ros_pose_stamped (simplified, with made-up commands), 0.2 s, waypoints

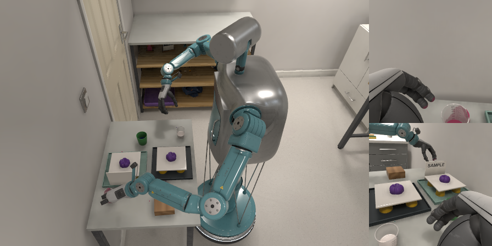R 338 -230 134, -41 40 -82, 70 71 0, 67, tips 15 6 125, 21 88 126, 4 88 126. L 597 283 96, 30 -47 -83, -86 -50 -3, 65, tips 15 -7 125, 22 -86 126, 4 -86 126. Base. Camera 311 892 1118, -3 -71 -70, -100 5 -1
right_pose: {position: {x: 0.3379, y: -0.2298, z: 0.1344}, orientation: {x: -0.363, y: -0.882, z: -0.115, w: 0.277}}
right_gripper: {position: 0.0672}
right_thumb: {thumb_x: 0.0151, thumb_y: 0.0059, thumb_z: 0.1247}
right_index: {index_x: 0.0214, index_y: 0.0882, index_z: 0.1255}
right_middle: {middle_x: 0.0038, middle_y: 0.0880, middle_z: 0.1256}
left_pose: {position: {x: 0.5967, y: 0.2826, z: 0.0960}, orientation: {x: 0.828, y: -0.480, z: 0.258, w: 0.132}}
left_gripper: {position: 0.0645}
left_thumb: {thumb_x: 0.0152, thumb_y: -0.0068, thumb_z: 0.1246}
left_index: {index_x: 0.0217, index_y: -0.0864, index_z: 0.1256}
left_middle: {middle_x: 0.0042, middle_y: -0.0863, middle_z: 0.1257}
base: {forward: 0.0000, left: 0.0000, turn_left: 0.000}

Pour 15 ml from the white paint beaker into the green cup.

right_pose: {position: {x: 0.3279, y: -0.1910, z: 0.1137}, orientation: {x: -0.362, y: -0.885, z: -0.115, w: 0.271}}
right_gripper: {position: 0.0674}
right_thumb: {thumb_x: 0.0151, thumb_y: 0.0061, thumb_z: 0.1247}
right_index: {index_x: 0.0214, index_y: 0.0884, index_z: 0.1255}
right_middle: {middle_x: 0.0038, middle_y: 0.0882, middle_z: 0.1256}
left_pose: {position: {x: 0.5582, y: 0.2836, z: 0.1214}, orientation: {x: 0.827, y: -0.481, z: 0.258, w: 0.134}}
left_gripper: {position: 0.0653}
left_thumb: {thumb_x: 0.0153, thumb_y: -0.0059, thumb_z: 0.1246}
left_index: {index_x: 0.0216, index_y: -0.0868, index_z: 0.1256}
left_middle: {middle_x: 0.0042, middle_y: -0.0865, middle_z: 0.1257}
base: {forward: -0.0002, left: 0.0004, turn_left: 0.000}
